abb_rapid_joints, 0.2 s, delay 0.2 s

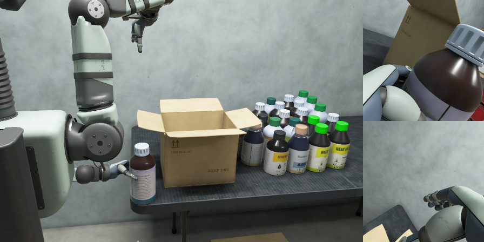R joints 170 -7 -61 86 -81 -30 10, 445 -314 577, 20 6 -98, 94 25 21, 81, tips 19 -5 105, 17 90 104, 3 90 105, -11 94 101. L joints 58 -3 69 77 -20 8 -33, 365 -302 119, -37 -91 -18, -92 38 0, 81, tips 13 8 104, 17 -92 101, 3 -92 104, -11 -91 102. Torso joints 713. Camera -624 -305 729, 91 -14 -38, -15 -99 1
T_ROB_R: MoveAbsJ [169.9,-7.3,-60.9,85.7,-80.8,-29.9,10.0], vmax, fine, tool0;
T_ROB_R: g_MoveTo 80.6;
T_ROB_R: Set_thumb [19.5,-4.8,105.1];
T_ROB_R: Set_index [17.4,89.8,103.9];
T_ROB_R: Set_middle [3.3,90.2,104.9];
T_ROB_R: Set_ring [-10.8,94.0,100.5];
T_ROB_L: MoveAbsJ [58.1,-3.2,69.5,77.2,-20.5,8.2,-32.8], vmax, fine, tool0;
T_ROB_L: g_MoveTo 80.6;
T_ROB_L: Set_thumb [13.3,8.1,103.8];
T_ROB_L: Set_index [17.4,-92.1,101.4];
T_ROB_L: Set_middle [2.9,-91.9,104.0];
T_ROB_L: Set_ring [-10.5,-90.8,101.6];
Set_torso [713.1];

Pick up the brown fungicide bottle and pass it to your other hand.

T_ROB_R: MoveAbsJ [170.1,-7.6,-61.0,86.0,-80.8,-29.9,10.0], vmax, fine, tool0;
T_ROB_R: g_MoveTo 80.2;
T_ROB_R: Set_thumb [12.4,-10.5,102.6];
T_ROB_R: Set_index [17.2,89.6,104.1];
T_ROB_R: Set_middle [3.2,90.1,104.9];
T_ROB_R: Set_ring [-10.4,90.9,102.0];
T_ROB_L: MoveAbsJ [60.0,-1.8,69.9,82.7,-19.9,12.1,-32.6], vmax, fine, tool0;
T_ROB_L: g_MoveTo 72.8;
T_ROB_L: Set_thumb [13.0,-35.9,102.8];
T_ROB_L: Set_index [16.7,-72.0,105.0];
T_ROB_L: Set_middle [3.9,-74.9,105.9];
T_ROB_L: Set_ring [-10.2,-83.0,103.4];
